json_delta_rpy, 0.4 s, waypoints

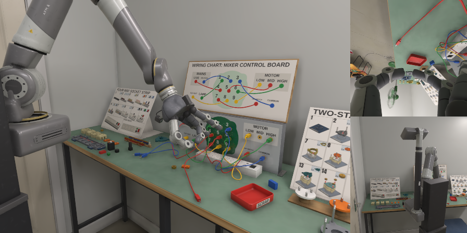R 269 -496 165, -8 -54 -84, 96 -26 7, 17, tips 0 -21 158, 30 125 157, 0 19 160, -30 124 157. Base. Camera -404 -715 416, 90 39 -22, 39 -92 -1

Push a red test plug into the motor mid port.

{"arm": {"position": {"x": -13.3, "y": -2.7, "z": -3.6}, "rotation": {"roll": -0.3, "pitch": -0.4, "yaw": -17.1}, "thumb": {"thumb_x": 0.0, "thumb_y": -0.3, "thumb_z": -0.3}, "index": {"index_x": 0.0, "index_y": -0.1, "index_z": 0.1}, "middle": {"middle_x": 0.0, "middle_y": 0.8, "middle_z": 0.1}, "ring": {"ring_x": 0.0, "ring_y": 0.0, "ring_z": 0.1}}}
